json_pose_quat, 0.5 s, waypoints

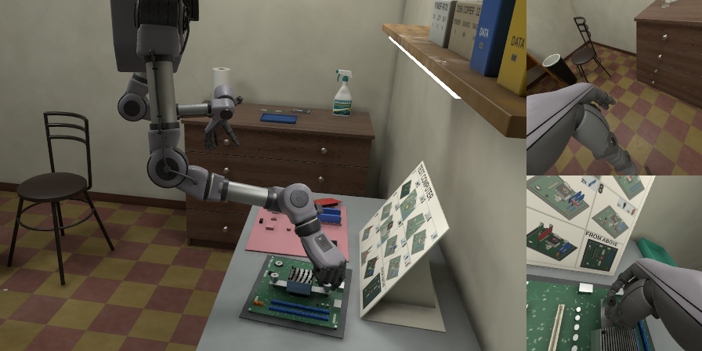R 433 -447 52, 0 2 -100, 64 -77 -1, 6, tips 14 32 124, 22 61 125, 5 45 62, -12 43 56, -28 40 51. L 219 359 139, 39 3 -92, 69 -67 27, 96, tips 15 12 123, 26 -105 124, 5 -106 125, -16 -106 122, -40 -102 103. Base. Camera 143 -1356 713, 12 92 -38, 99 -11 4
{"right": {"position": [0.433, -0.447, 0.052], "rotation": [0.007, -0.940, -0.340, -0.004], "gripper": 0.006, "thumb": [0.014, 0.032, 0.124], "index": [0.022, 0.061, 0.125], "middle": [0.005, 0.045, 0.062], "ring": [-0.012, 0.043, 0.056], "little": [-0.028, 0.040, 0.051]}, "left": {"position": [0.219, 0.359, 0.139], "rotation": [0.068, 0.895, 0.401, 0.185], "gripper": 0.096, "thumb": [0.015, 0.012, 0.123], "index": [0.026, -0.105, 0.124], "middle": [0.005, -0.106, 0.125], "ring": [-0.016, -0.106, 0.122], "little": [-0.040, -0.102, 0.103]}, "base": [0.000, 0.000, 0.000]}

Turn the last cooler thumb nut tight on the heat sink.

{"right": {"position": [0.431, -0.445, 0.051], "rotation": [0.003, -0.995, 0.104, 0.000], "gripper": 0.000, "thumb": [0.017, 0.045, 0.120], "index": [0.021, 0.048, 0.120], "ring": [-0.012, 0.042, 0.056], "little": [-0.027, 0.039, 0.051]}}
